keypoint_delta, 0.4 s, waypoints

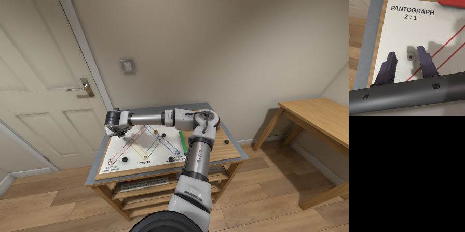R -308 493 471, -29 83 48, 85 -1 52, 38. Base. Camera 1373, 0 62 79, 100 0 0

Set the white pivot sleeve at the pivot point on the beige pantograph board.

R502549502510500505491500494 B500500500
